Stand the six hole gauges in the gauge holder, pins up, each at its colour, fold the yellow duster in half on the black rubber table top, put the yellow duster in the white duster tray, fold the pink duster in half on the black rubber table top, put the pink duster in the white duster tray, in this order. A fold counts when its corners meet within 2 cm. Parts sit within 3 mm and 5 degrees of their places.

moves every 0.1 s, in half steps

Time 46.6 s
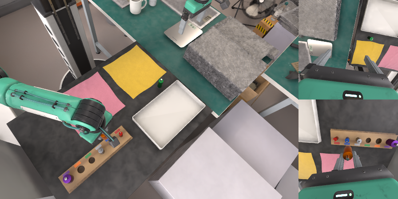C565 R466673292500600501445501417027e380630323 L554634403500600501427500432110e556588495

R434500419500518500500
R435504421500518500500
R437512422497518500500
R439526425497518500500
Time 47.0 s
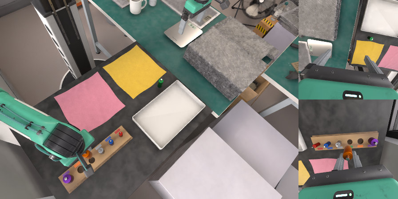C565 R452675274500600500434500425027e371627319 L554634403500600501427500432110e556588495

R450544440500516500500
R464556457500514500500
R480550478
R492536494499504499500
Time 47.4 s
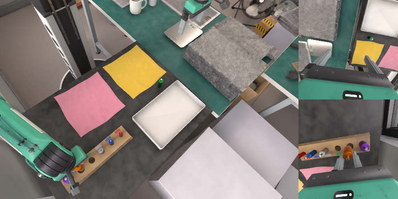C565 R446687266500600501428501431027e369627319 L554634403500600501427500432110e556588495

R497518500
R499504501
hold
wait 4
R500496503
